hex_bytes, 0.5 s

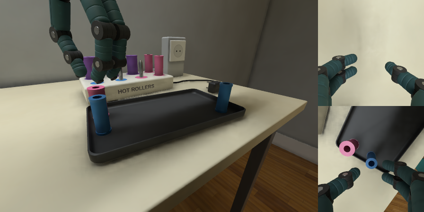R -95 28 195, 1 100 0, 87 -1 -48, 35, tips 0 -27 145, 12 26 147, -12 25 147. L -421 -12 63, 2 100 1, -54 0 84, 46, tips 0 32 146, 12 -31 147, -12 -31 147. Base. Head -33 24. Camera 938, 0 41 91, 100 0 0

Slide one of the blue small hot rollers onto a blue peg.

7FD804888800800800B8A800800800800800800800800800800800800800800800A2E800800800800800800800800800800800800800800
